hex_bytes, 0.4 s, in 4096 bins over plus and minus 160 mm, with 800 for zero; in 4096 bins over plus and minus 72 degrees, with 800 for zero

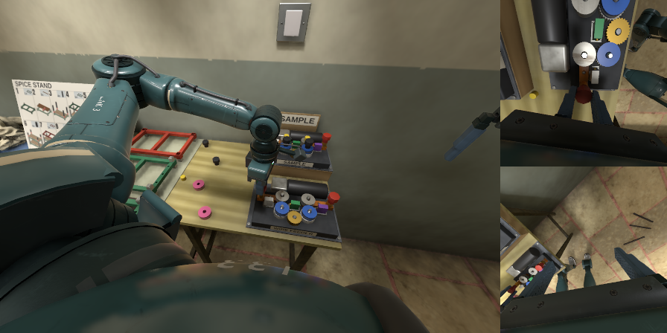R 458 216 226, 0 100 0, 81 0 -58, 110. L 35 386 316, 0 100 0, -37 0 -93, 28. Base. Camera 479, 0 69 72, 100 0 0

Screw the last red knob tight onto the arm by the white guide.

8008008008008008000008018058037FE803D4DCD3800800800
